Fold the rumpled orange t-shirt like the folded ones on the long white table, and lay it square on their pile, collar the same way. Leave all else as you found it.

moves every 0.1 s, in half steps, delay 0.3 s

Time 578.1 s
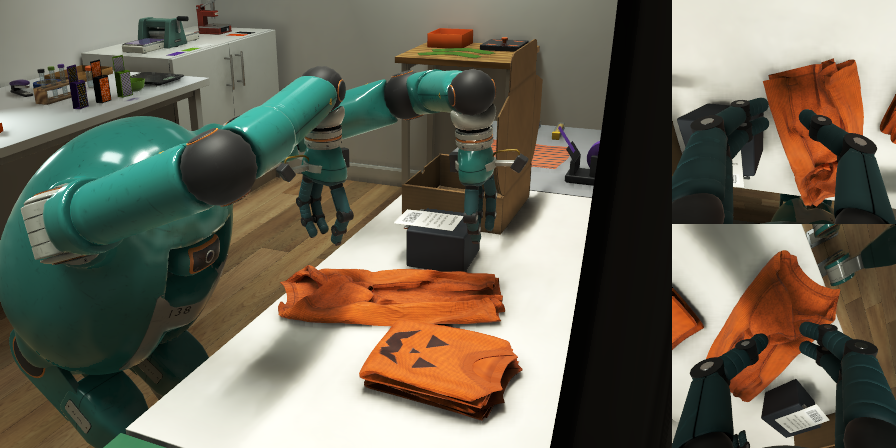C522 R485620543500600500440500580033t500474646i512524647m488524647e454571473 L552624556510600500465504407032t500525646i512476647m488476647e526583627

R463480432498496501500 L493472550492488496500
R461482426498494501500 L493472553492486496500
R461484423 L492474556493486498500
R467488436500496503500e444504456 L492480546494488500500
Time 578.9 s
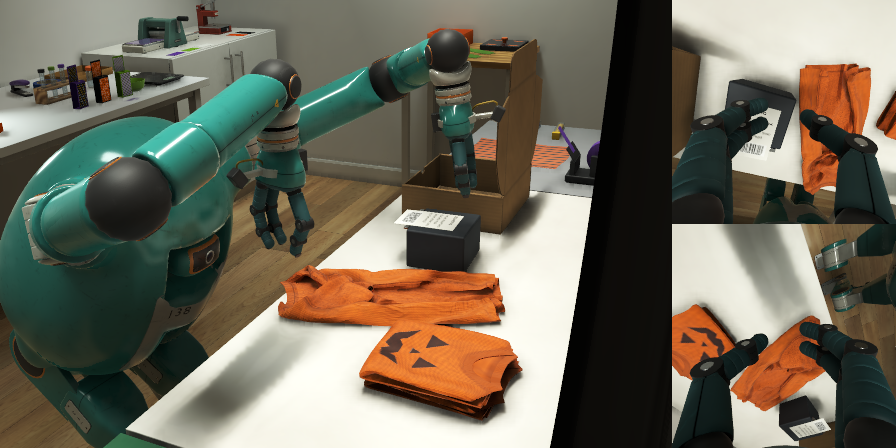C522 R471612514500600500435500576033t500474646i512524647m488524647e433572452 L548612576515598491484494402034t500526646i512476647m488475647e519581649

R501502502500496497500t500499500i500501500m500501500 L488500492500496500500i500499500
R504508502499488496500 L465504477497484500500
R506514500499482496500 L448508466496476501500t500501500m500499500
R506514500499480496500 L442508462497474503500
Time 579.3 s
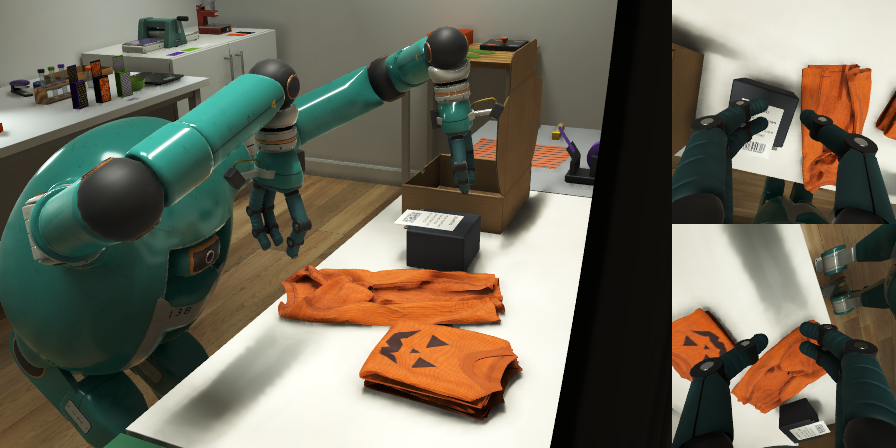C522 R471612514500600500434500575033t500474646i512524647m488524647e433572452 L548612576515599492484494401034t500526646i512476647m488475647e519581648

R506514500498480494500i500501500m500501500 L442508465495474504500i500499500
R506514500498480494500 L444508468495474504500
R504514502498478494500 L446508470495472504500t500501500m500499500e505488478
R506514500498478494500 L447510469496472501500
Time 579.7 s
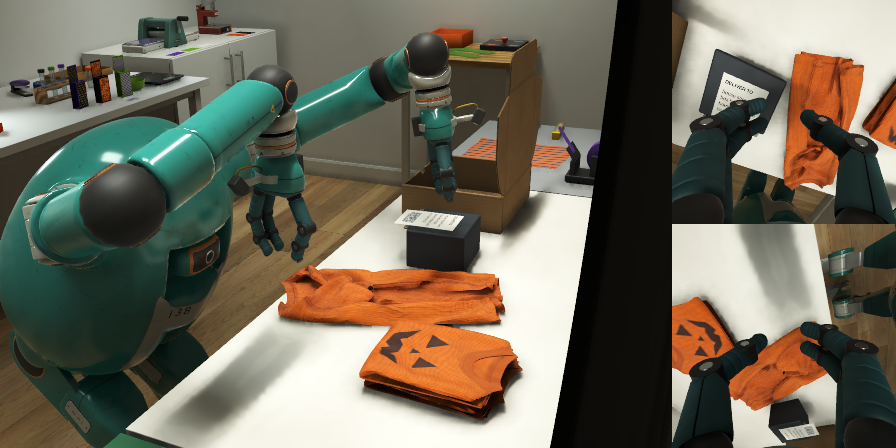C522 R472615514503600499425503566035t500473646i512525647m488525647e434574451 L537614569515598492502491400035t500527646i512475647m488475647e521580644

R506514500499480496500t500499500 L448510473496474501500i500499500
R506514500499480496500 L451512476495474504500
R506514500498480494500 L452510478495474504500
R506514500498480494500 L454512479496476501500
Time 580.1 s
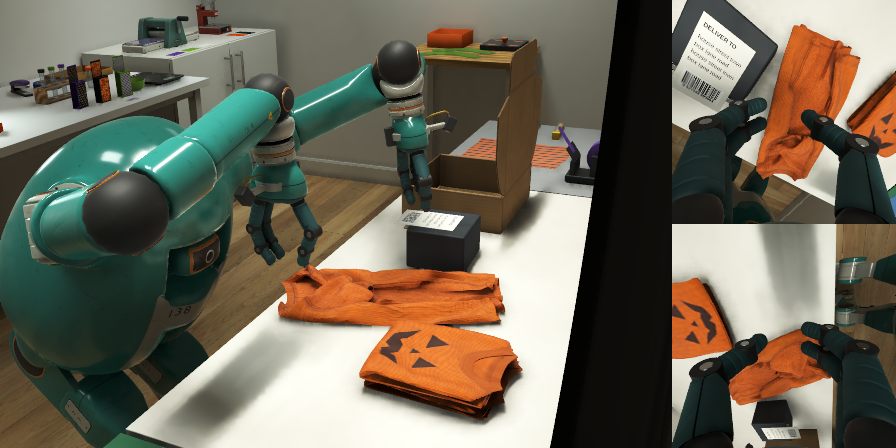C522 R473618514508600499415508552036t500473646i512526647m488526647e434576451 L525616562516598492522488403037t500527646i512474647m488474647e522578638

R506514500499480496500t500499500i500501500m500501500 L455512481494476500500t500501500m500499500
R507512502499480496500 L458512481493476501500
R506512500498478494500m500501500e496506495 L458514481493476501500
R506514500498478494500e496506495 L457514484496478501500e499486474
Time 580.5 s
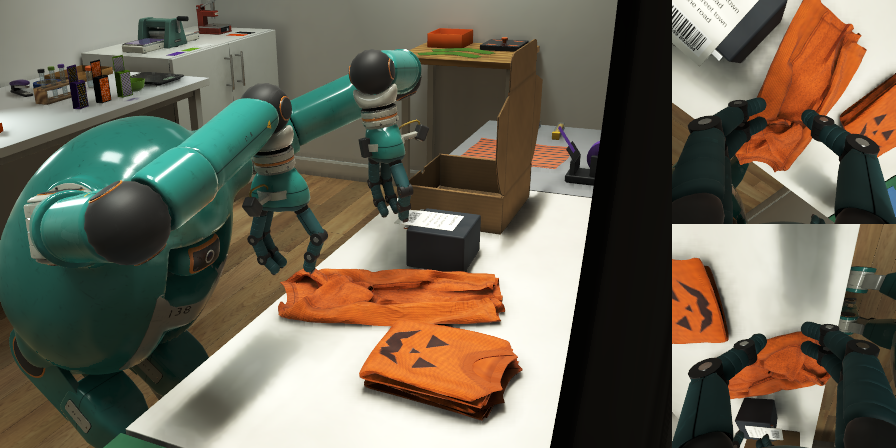C522 R475621515512599499408512539036t500472646i512526647m488526647e435579450 L514618557516598491540485410037t500528646i512473647m488474647e523577632

R506514500499480496500t500499500i500501500m500501500e496506495 L457514484496478501500t500501500i500499500m500499500
R506514500499480496500e499512496 L459516482494476500500
R506514500498480494500 L460518484493476501500
R506514500498480494500 L460516487493478501500
